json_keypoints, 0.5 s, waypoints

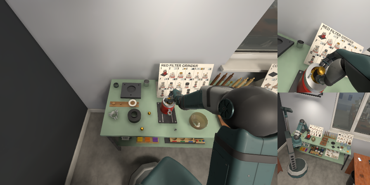R 446 417 164, -4 23 -97, 86 50 8, 32, tips 15 23 124, 24 70 125, 6 70 125. Base. Head 49 54. Camera -13 228 861, 38 44 -81, 76 -65 0
{"arm": {"points": [450.5, 389.7, 280.5, 423.6, 404.4, 161.7, 468.2, 430.2, 166.0], "thumb": [14.9, 23.2, 124.3], "index": [23.5, 69.8, 125.2], "middle": [6.5, 70.1, 125.2]}, "base": [0.0, 0.0, 0.000], "head": [0.862, 0.949]}

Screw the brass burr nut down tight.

{"arm": {"points": [409.6, 428.9, 278.0, 433.7, 395.4, 162.5, 453.1, 443.0, 164.2], "thumb": [14.6, 23.6, 124.2], "index": [24.0, 69.2, 125.5], "middle": [6.4, 70.0, 125.2]}}
